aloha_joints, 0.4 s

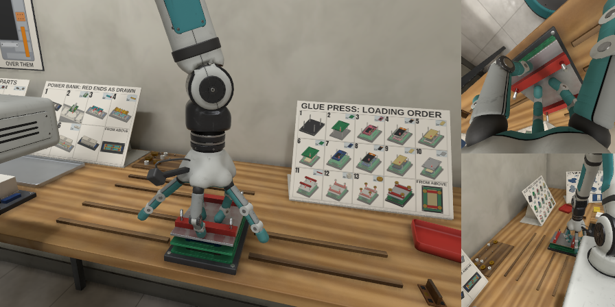R joints 65 30 130 0 20 -64, 223 -348 73, 0 0 -100, 100 -2 0, 40, tips 0 -28 146, 112 -36 129, 17 23 146, -16 22 146, -112 -37 129. Torso joints 737. Base. Camera -199 -474 361, 93 19 -32, 21 -98 4
[1.134, 0.518, 2.273, -0.001, 0.350, -1.110, 0.26, 0.000, -0.028, 0.146, 0.112, -0.036, 0.129, 0.017, 0.023, 0.146, -0.016, 0.022, 0.146, -0.112, -0.037, 0.129, 0.737, 0.000, 0.000, 0.000]

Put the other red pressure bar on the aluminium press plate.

[1.133, 0.487, 2.279, -0.002, 0.376, -1.108, 0.26, 0.000, -0.028, 0.146, 0.112, -0.036, 0.130, 0.017, 0.023, 0.147, -0.016, 0.023, 0.146, -0.112, -0.037, 0.129, 0.737, 0.000, 0.000, 0.000]
